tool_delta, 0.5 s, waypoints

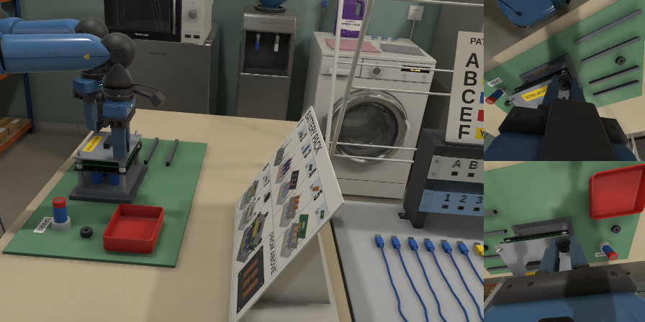R -239 476 1011, 0 100 0, -1 0 -100, 23. L -331 475 1154, 0 100 0, 61 0 79, 24. Base. Camera 1414, 3 43 90, 100 -7 0

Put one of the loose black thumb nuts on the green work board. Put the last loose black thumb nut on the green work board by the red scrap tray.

R492518482500500519477 L501520482500500531476 B500500500
